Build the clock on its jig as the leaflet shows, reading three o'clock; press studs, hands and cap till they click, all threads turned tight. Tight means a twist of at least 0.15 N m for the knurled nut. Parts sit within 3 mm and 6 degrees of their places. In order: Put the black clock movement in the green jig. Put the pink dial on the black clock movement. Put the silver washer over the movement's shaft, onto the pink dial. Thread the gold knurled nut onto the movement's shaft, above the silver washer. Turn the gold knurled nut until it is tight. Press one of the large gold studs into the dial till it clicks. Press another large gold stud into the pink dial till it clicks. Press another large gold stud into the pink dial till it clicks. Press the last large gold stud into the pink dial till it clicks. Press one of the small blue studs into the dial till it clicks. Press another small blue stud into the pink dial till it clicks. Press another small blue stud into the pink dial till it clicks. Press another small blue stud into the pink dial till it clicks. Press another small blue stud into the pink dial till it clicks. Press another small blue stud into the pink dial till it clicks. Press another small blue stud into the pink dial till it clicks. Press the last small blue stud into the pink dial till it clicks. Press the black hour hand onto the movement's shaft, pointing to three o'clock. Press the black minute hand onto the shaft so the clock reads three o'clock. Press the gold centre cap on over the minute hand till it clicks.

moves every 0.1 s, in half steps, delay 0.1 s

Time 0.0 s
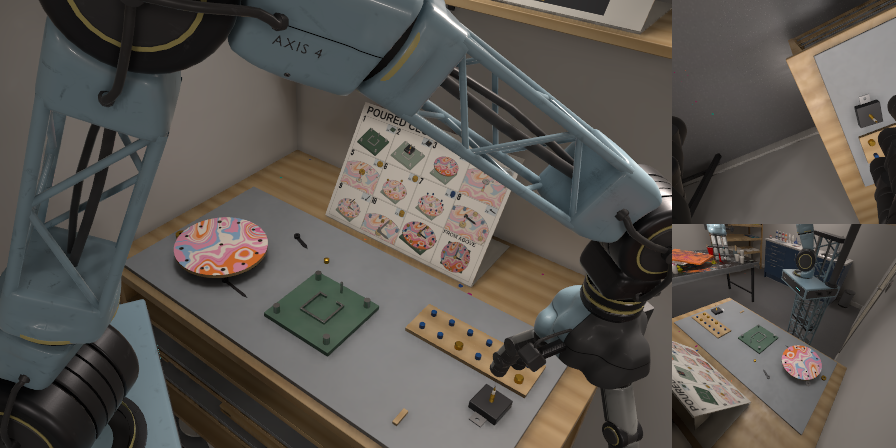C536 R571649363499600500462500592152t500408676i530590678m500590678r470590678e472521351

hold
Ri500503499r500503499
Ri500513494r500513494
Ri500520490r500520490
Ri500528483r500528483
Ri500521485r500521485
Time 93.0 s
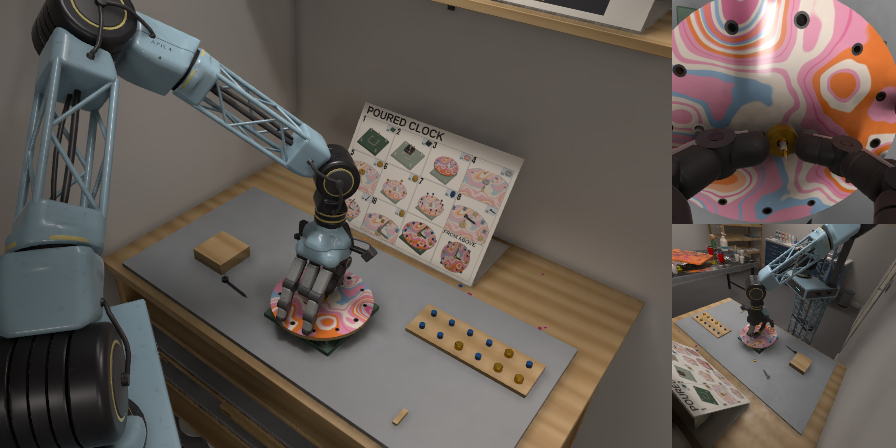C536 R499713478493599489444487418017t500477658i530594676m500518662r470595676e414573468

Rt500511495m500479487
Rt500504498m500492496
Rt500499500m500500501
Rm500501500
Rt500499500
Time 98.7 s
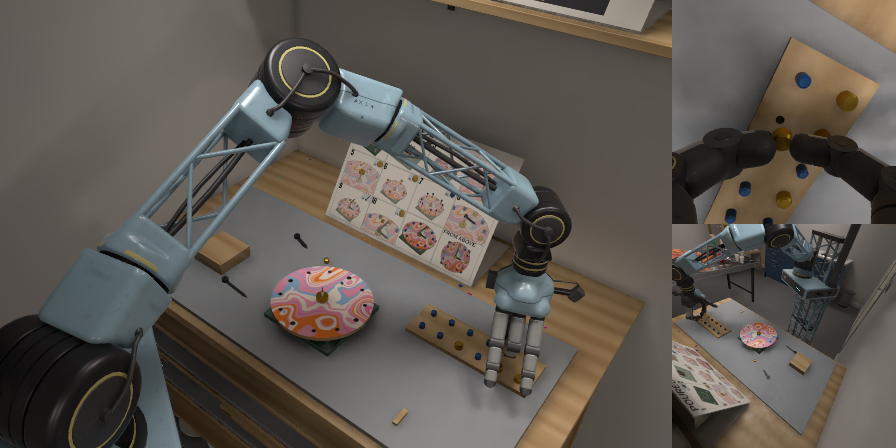C536 R587714450497599489473489404009t500482658i530615665m500514661r470615665e487592460

R420452533502476501500i500502498m500490495r500502498
R404472539500470500500
R400486541500468500500t500507496i500503498m500489494r500499501
R398494540499468502500i500503497m500488493r500494504
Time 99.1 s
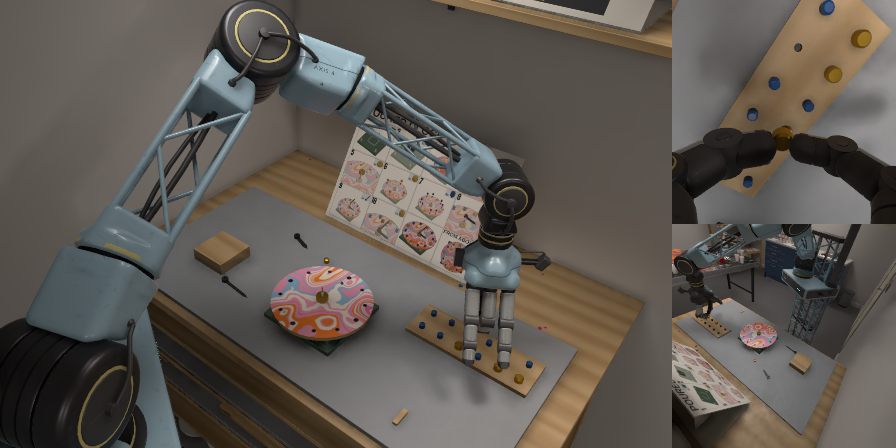C536 R570705457499600490491490401009t500482658i530612668m500514661r470616664e473580462

R398496540499470502500
R397500542500470500500t500508495i500501499m500486492r500497502e421464503
R399500543502468501500t500509495i500494504r500496503e422466501
R400500541499468502500i500492505m500485492r500495503
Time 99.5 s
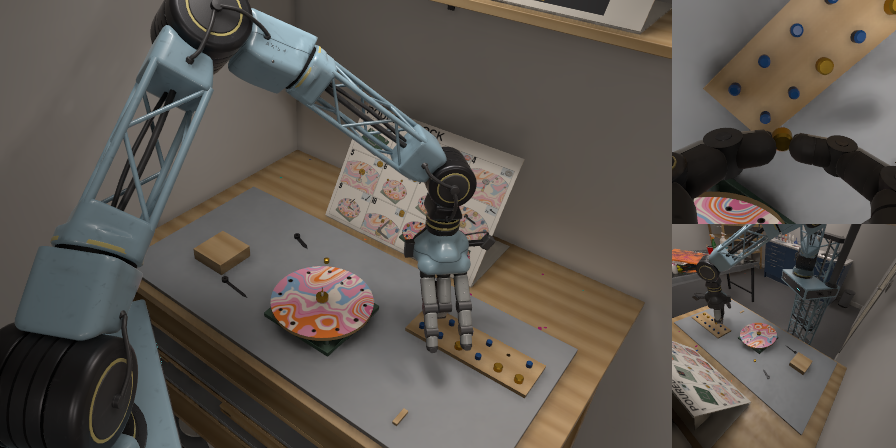C536 R549705465501600491513491401009t500482658i530614665m500514660r470611668e456570462

R400498541499468502500
R398500540500468500500t500510494i500494503m500484490
R398500540500468500500t500511494i500494504m500483490r500496502
R398500540499470502500t500511493i500494503m500482489r500495502
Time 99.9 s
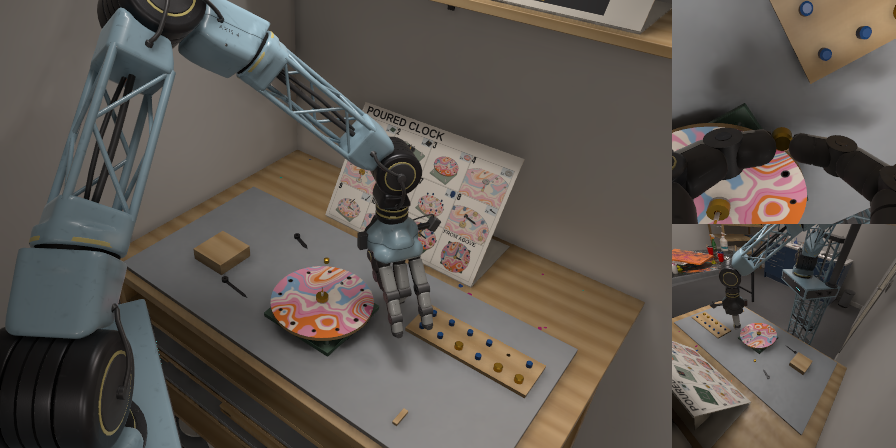C536 R528705474504600491536491407009t500482658i530605671m500514661r470605671e440563461

R399500543499470502500t500512493i500495503r500495503
R397500542499468502500i500496502m500481489r500495503e430480486
R398498540500468500500t500513492i500496502m500480488r500495502
R398498540500468500500
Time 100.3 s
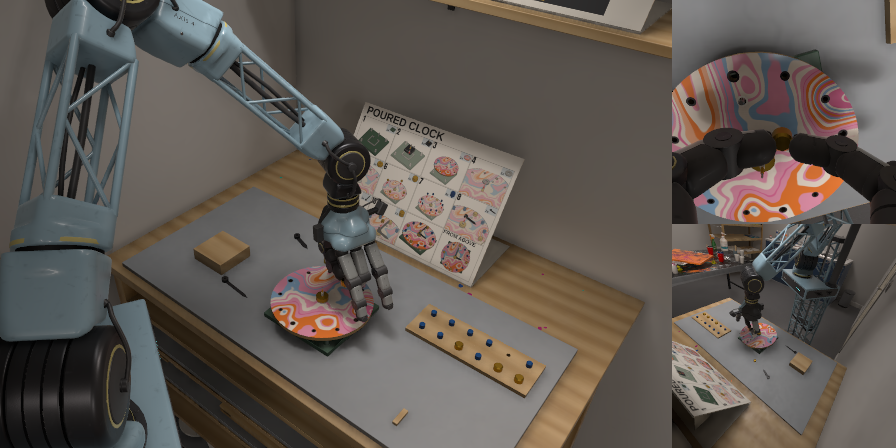C536 R507705482505600492556490418009t500482659i530599674m500514661r470599674e426558458

R401500540497470501500
R405508537497470501500i500498501r500499501
R413516536500474500500
R442524521500482500500
